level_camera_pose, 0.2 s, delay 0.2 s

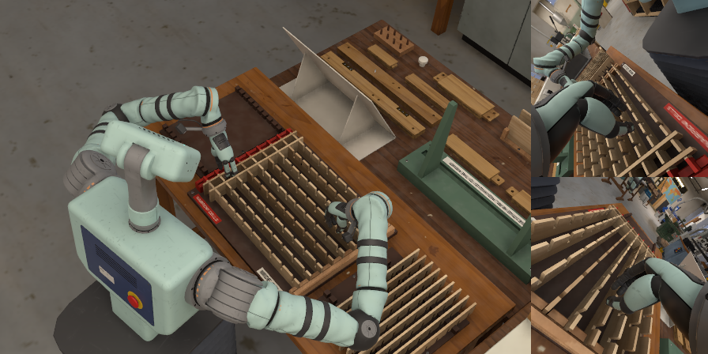R 179 1498 1017, -2 100 0, -62 -1 78, 12, tips 13 27 104, 18 51 105, 4 51 105. L -117 1433 1158, 0 100 0, -60 0 80, 20, tips 12 -23 105, 17 -56 105, 4 -56 105. Base. Camera 1585, 0 78 62, 100 0 0
R545874504498600500438499578012t500500500i500500500m500500500 L471858540500600500440500580020t500500500i500500500m500500500 B500500500

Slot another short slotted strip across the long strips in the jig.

R560874484500600500439500579012 L471858540500600500440500580021
